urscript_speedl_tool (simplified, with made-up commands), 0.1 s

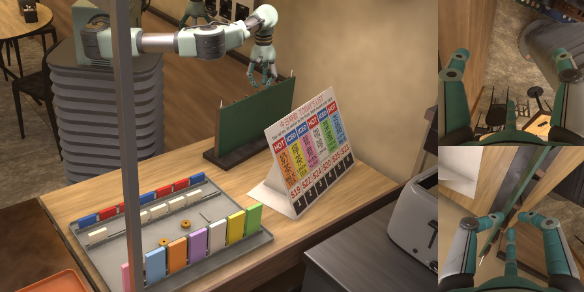R 195 730 1568, 8 100 -4, -71 8 70, 28, tips 0 -22 146, 19 11 146, -19 11 147. L -64 686 1901, 0 100 0, -9 0 -100, 142, tips 0 82 147, 71 -41 147, -71 -41 147. Base. Camera 974, 3 54 84, 100 -5 0

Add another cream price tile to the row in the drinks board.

right: speedl(in_tool([0.173, -0.060, -0.070, 0.00, 0.00, 0.00]), a=5)
right: rq_move(203)
right: set_thumb([0.000, 0.000, 0.000])
right: set_index([0.000, 0.000, 0.000])
right: set_middle([0.000, 0.000, 0.000])
left: speedl(in_tool([0.000, 0.000, 0.000, 0.00, 0.00, 0.00]), a=5)
left: rq_move(0)
left: set_thumb([0.000, 0.000, 0.000])
left: set_index([0.000, 0.000, 0.000])
left: set_middle([0.000, 0.000, 0.000])
set_base([0.000, 0.000, 0.00])
